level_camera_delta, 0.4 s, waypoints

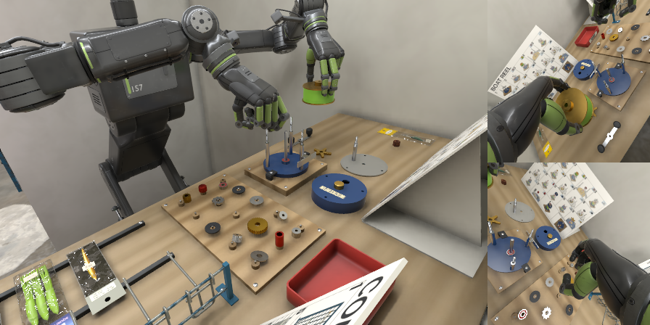R 18 233 534, 0 100 1, 92 0 -40, 17, tips 16 25 106, 17 69 108, 6 44 74, -10 40 66, -22 39 60. L 189 208 765, -1 100 2, -28 -2 96, 79, tips 15 -1 125, 24 -95 126, 6 -96 125, -10 -42 56, -22 -42 51. Base. Camera 408, -3 49 87, 100 7 0

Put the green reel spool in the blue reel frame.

R500500500500500500499t500500500i500500500m500500500r500500499l500500499 L398510390500518501486t501470498i499517501m500515499r500500500l501500500 B500500500
